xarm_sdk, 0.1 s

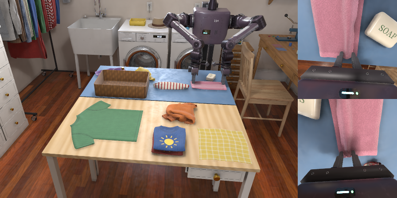R 522 -139 21, 0 -1 -100, 100 0 0, 26. L 520 83 22, 1 0 -100, -100 1 -1, 25. Base. Camera 2231 -319 870, -85 -8 -51, -9 100 0
right.set_servo_cartesian([521.9, -138.9, 20.6, 179.7, 0.5, 89.9])
right.set_gripper_position(202)
left.set_servo_cartesian([520.4, 82.8, 22.0, -179.6, 0.2, -90.4])
left.set_gripper_position(196)
base.move(0.0, 0.0, 0.0)

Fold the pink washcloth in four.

right.set_servo_cartesian([519.4, -139.1, 20.8, 179.8, 0.4, 89.4])
right.set_gripper_position(236)
left.set_servo_cartesian([517.9, 82.4, 21.2, -179.7, 0.2, -90.4])
left.set_gripper_position(239)
base.move(-0.1, -0.2, 0.0)
